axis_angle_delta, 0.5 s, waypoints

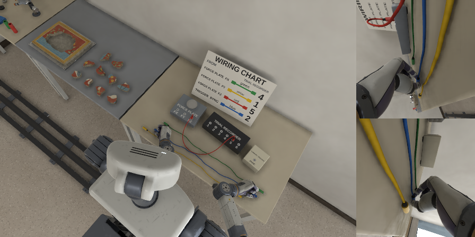R 428 -344 791, 7 -82 -57, 100 5 5, 0, tips 14 37 124, 16 59 126, 7 43 73, -10 40 65, -21 39 59. L 394 284 791, -2 82 -57, -100 -6 -6, 1, tips 13 -35 125, 16 -59 127, 6 -43 74, -10 -40 66, -21 -39 60. Base. Camera 12 -135 2087, 36 26 -90, 61 -79 2

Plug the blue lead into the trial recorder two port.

right position: 0.2 0.2 2.0; rotation: 0.40 0.91 0.01 0.3; thumb: 0.3 1.4 -0.5; index: 0.3 -1.6 -0.6; middle: 0.0 0.0 -0.6; ring: 0.0 0.0 -0.6; little: 0.1 0.0 -0.5
left position: 0.3 -0.5 2.4; rotation: -0.41 0.55 -0.72 0.6; gripper: 0.0; thumb: 0.3 -1.5 -0.6; index: 0.3 1.7 -0.7; middle: 0.0 0.0 -0.5; ring: 0.0 0.0 -0.5; little: 0.1 -0.1 -0.5
base: 0.0 0.0 0.0
